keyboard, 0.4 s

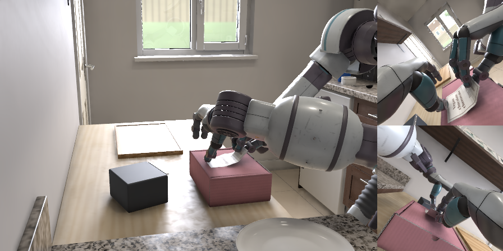R 142 331 1006, -69 71 -14, -69 -70 -17, 0, tips 21 48 153, 30 64 154, 5 64 155. L 46 327 1016, -20 86 47, 20 51 -84, 61, tips 21 -17 153, 30 -99 155, 6 -99 154. Base. Camera 445, 0 26 97, 100 0 0

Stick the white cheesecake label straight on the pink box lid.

L> d5 f2 w1
